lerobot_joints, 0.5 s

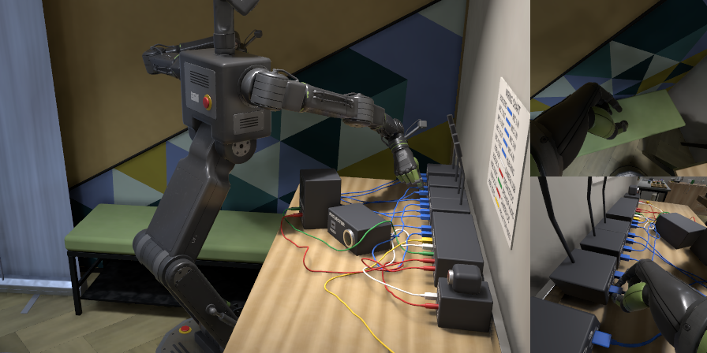R joints 74 9 -109 34 -116 97 1, 592 -308 47, 35 -40 -85, -75 -66 -1, 2, tips 14 38 124, 15 65 125, 7 45 62, -10 43 56, -22 42 51. L joints 125 97 -112 127 -109 75 -82, 413 391 292, 29 -47 -83, -60 -77 22, 10, tips 15 -29 124, 15 -64 126, 6 -44 74, -10 -41 66, -21 -39 60. Torso joints 464. Base. Camera -899 -1624 794, 51 78 -35, 84 -55 0
{"right_j1.pos": 73.7, "right_j2.pos": 9.0, "right_j3.pos": -108.5, "right_j4.pos": 33.5, "right_j5.pos": -116.4, "right_j6.pos": 97.3, "right_j7.pos": 1.1, "right_grip.pos": 2, "right_thumb_x.pos": 14.0, "right_thumb_y.pos": 38.1, "right_thumb_z.pos": 123.6, "right_index_x.pos": 15.0, "right_index_y.pos": 65.0, "right_index_z.pos": 125.0, "right_middle_x.pos": 6.7, "right_middle_y.pos": 44.7, "right_middle_z.pos": 62.3, "right_ring_x.pos": -9.9, "right_ring_y.pos": 43.4, "right_ring_z.pos": 55.8, "right_little_x.pos": -21.7, "right_little_y.pos": 41.7, "right_little_z.pos": 50.8, "left_j1.pos": 125.3, "left_j2.pos": 97.2, "left_j3.pos": -111.7, "left_j4.pos": 127.2, "left_j5.pos": -109.0, "left_j6.pos": 74.6, "left_j7.pos": -82.3, "left_grip.pos": 10, "left_thumb_x.pos": 15.0, "left_thumb_y.pos": -29.1, "left_thumb_z.pos": 124.4, "left_index_x.pos": 15.3, "left_index_y.pos": -63.9, "left_index_z.pos": 125.5, "left_middle_x.pos": 6.3, "left_middle_y.pos": -43.7, "left_middle_z.pos": 74.3, "left_ring_x.pos": -9.9, "left_ring_y.pos": -40.6, "left_ring_z.pos": 66.1, "left_little_x.pos": -20.9, "left_little_y.pos": -39.4, "left_little_z.pos": 59.6, "t1.pos": 463.9, "forward.pos": 0.0, "left.pos": 0.0, "turn_left.pos": 0.0}

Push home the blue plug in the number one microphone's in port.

{"right_j1.pos": 75.3, "right_j2.pos": 11.1, "right_j3.pos": -108.3, "right_j4.pos": 39.4, "right_j5.pos": -116.1, "right_j6.pos": 99.6, "right_j7.pos": 3.6, "right_grip.pos": 12, "right_thumb_x.pos": 14.3, "right_thumb_y.pos": 28.7, "right_thumb_z.pos": 123.5, "right_index_x.pos": 15.0, "right_index_y.pos": 67.5, "right_index_z.pos": 124.9, "right_middle_x.pos": 6.7, "right_middle_y.pos": 43.7, "right_middle_z.pos": 67.3, "right_ring_x.pos": -9.9, "right_ring_y.pos": 42.4, "right_ring_z.pos": 58.7, "right_little_x.pos": -21.2, "right_little_y.pos": 39.7, "right_little_z.pos": 52.8, "left_j1.pos": 125.4, "left_j2.pos": 97.3, "left_j3.pos": -111.7, "left_j4.pos": 127.2, "left_j5.pos": -108.9, "left_j6.pos": 74.6, "left_j7.pos": -82.4, "left_grip.pos": 10, "left_thumb_x.pos": 15.0, "left_thumb_y.pos": -29.0, "left_thumb_z.pos": 124.4, "left_index_x.pos": 14.8, "left_index_y.pos": -63.9, "left_index_z.pos": 125.6, "left_middle_x.pos": 5.5, "left_middle_y.pos": -43.5, "left_middle_z.pos": 74.4, "left_ring_x.pos": -10.0, "left_ring_y.pos": -40.9, "left_ring_z.pos": 66.2, "left_little_x.pos": -20.6, "left_little_y.pos": -39.4, "left_little_z.pos": 59.7, "t1.pos": 463.8, "forward.pos": 0.1, "left.pos": -0.1, "turn_left.pos": 0.0}
